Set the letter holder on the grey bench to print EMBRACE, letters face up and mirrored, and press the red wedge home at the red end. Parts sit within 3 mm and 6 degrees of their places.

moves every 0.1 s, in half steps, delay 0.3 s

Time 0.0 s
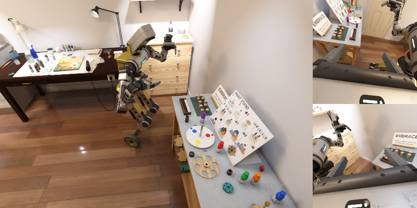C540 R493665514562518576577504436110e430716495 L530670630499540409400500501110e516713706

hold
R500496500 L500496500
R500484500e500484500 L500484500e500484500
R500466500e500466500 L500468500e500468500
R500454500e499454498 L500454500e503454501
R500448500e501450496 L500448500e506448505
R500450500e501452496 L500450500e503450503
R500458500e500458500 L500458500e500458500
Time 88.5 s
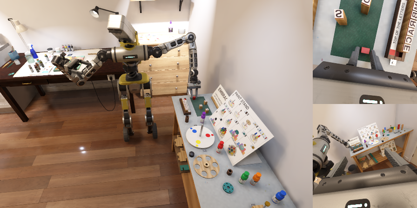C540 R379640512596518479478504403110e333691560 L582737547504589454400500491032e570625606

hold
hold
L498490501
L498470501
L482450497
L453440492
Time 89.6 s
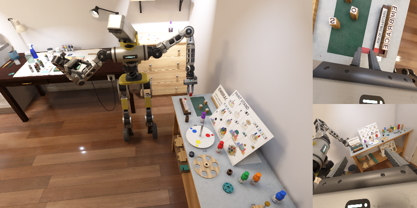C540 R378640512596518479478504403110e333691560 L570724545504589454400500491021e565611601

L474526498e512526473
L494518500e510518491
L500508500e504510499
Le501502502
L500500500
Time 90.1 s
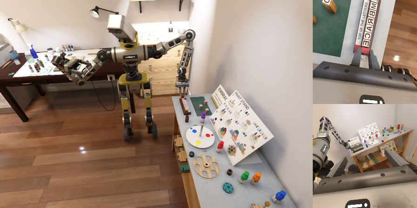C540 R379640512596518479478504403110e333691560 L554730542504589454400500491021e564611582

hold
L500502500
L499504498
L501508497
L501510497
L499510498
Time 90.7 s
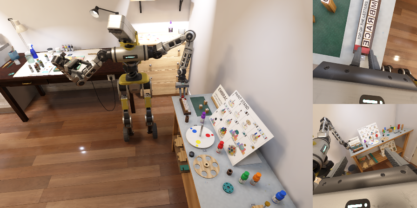C540 R379640512596518479478504403110e333691560 L554730542504589454400500492021e565612582

L499510498
L500512500
L500512500
L500510500
L500510500
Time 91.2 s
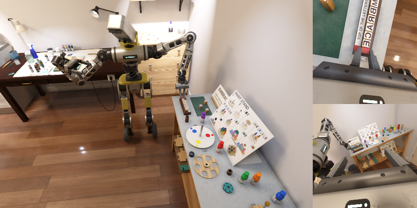C540 R379640512596518479478504403110e333691560 L555733542504589454400500492021e566615581

L500510500
L501514502
L501520502503500501500
L499522503
L499524503
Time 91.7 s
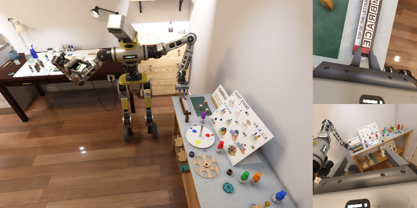C540 R378640512596518479478504403110e333691560 L555735542504588453400501492021e567617581

hold
hold
hold
L499514503
L499508503
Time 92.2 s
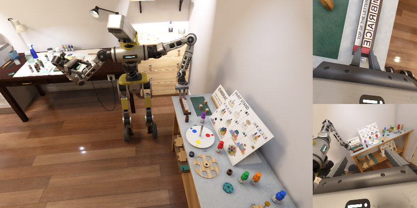C540 R378640512596518479478503403110e334692560 L555735542505588452400501491021e568618581

L499502503
L499498503
hold
hold
L500498500502500499512
hold
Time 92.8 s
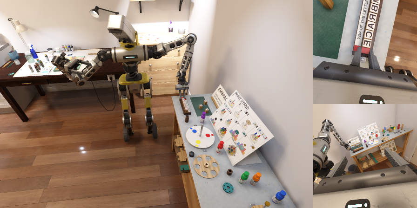C540 R379640512596518479478504403110e333692560 L555735542504588454400500491021e567618581

hold
hold
L500496500
L500482500
L500462500500500500540
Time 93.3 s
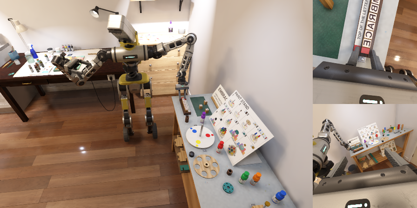C540 R378640512596518479478504403110e333691560 L555735542504589454400500491033e567617580

L504436499500500500540
L510418497498500501540
L520414491
L528420489
L528440489
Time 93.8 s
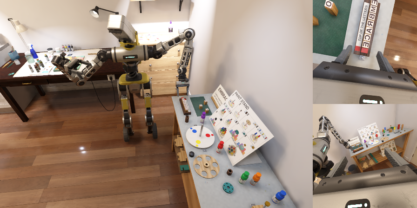C540 R379640512596518479478504403110e333691560 L556722541504589454400500491090e561604585

L520460491
L511480496
hold
hold
hold
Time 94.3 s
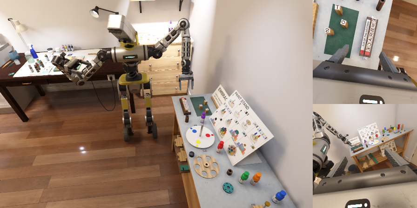C540 R379640512596518479478504403110e333692560 L561708539504589454400500491090e554596596

hold
hold
hold
hold
hold
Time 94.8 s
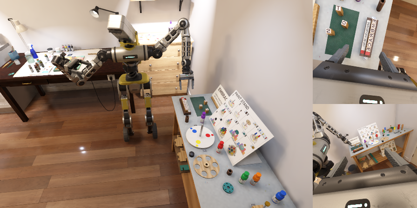C540 R379640512596518479478504403110e333691560 L561708539504589454400500491090e553595597

hold
hold
hold
hold
hold
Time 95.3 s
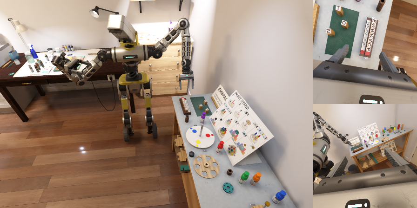C540 R379640512596518479478504403110e333691560 L561708539504588454400500491090e553595597

done
